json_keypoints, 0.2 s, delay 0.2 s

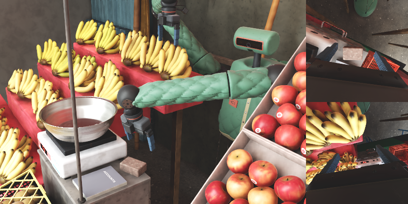R 512 -184 419, 0 0 -100, 0 100 0, 110. L 855 101 116, -25 -6 -97, -22 98 0, 110. Camera 1441 1006 732, -53 -75 -39, -82 58 1
{"right": {"points": [511.8, -183.9, 538.9, 511.6, -248.9, 418.9, 511.7, -118.9, 418.9]}, "left": {"points": [885.8, 108.4, 232.1, 841.1, 164.7, 116.1, 869.4, 37.8, 116.4]}}

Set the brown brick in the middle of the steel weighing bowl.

{"right": {"points": [513.1, -183.7, 538.5, 512.9, -248.6, 418.5, 512.8, -118.6, 418.6]}, "left": {"points": [913.8, 117.2, 211.9, 859.4, 166.0, 96.6, 906.4, 44.8, 96.4]}}
